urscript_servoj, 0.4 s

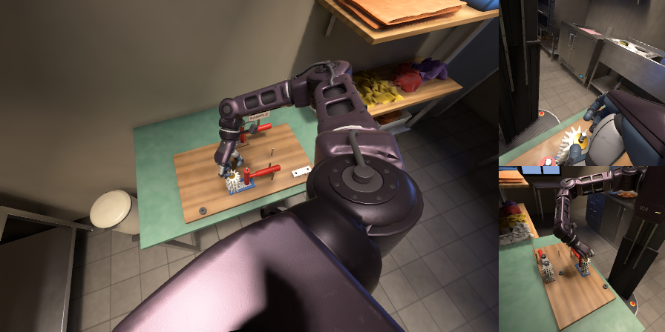R joints 70 55 -100 96 121 -67 -67, 344 -176 168, -39 -7 -92, -17 99 -1, 23, tips 13 15 91, 14 64 91, 5 37 62, -8 34 55, -18 32 50. Torso joints 808. Base. Head -39 62. Camera 102 -43 710, 37 -30 -88, -64 -77 0
servoj([1.2145, 0.9668, -1.7465, 1.6714, 2.1152, -1.1741, -1.1645])
rq_move(183)
set_thumb([0.013, 0.015, 0.091])
set_index([0.014, 0.064, 0.091])
set_middle([0.005, 0.037, 0.062])
set_ring([-0.008, 0.034, 0.055])
set_little([-0.018, 0.032, 0.050])
set_torso([0.808])
set_base([0.000, 0.000, 0.0000])
set_head([-0.6883, 1.0749])

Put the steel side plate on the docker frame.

servoj([1.0991, 1.4438, -1.7449, 2.0309, 1.9112, -0.6332, -0.9606])
rq_move(182)
